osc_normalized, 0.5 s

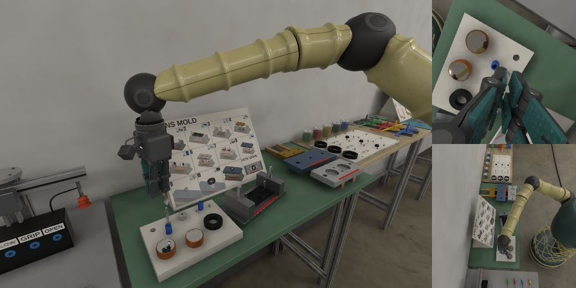R 722 265 171, 1 1 -100, 99 13 1, 7. Camera 264 410 475, 75 -54 -38, -59 -81 -2

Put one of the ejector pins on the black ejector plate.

[-0.268, -0.687, 0.078, 0.000, 0.000, 0.000, 1.00]
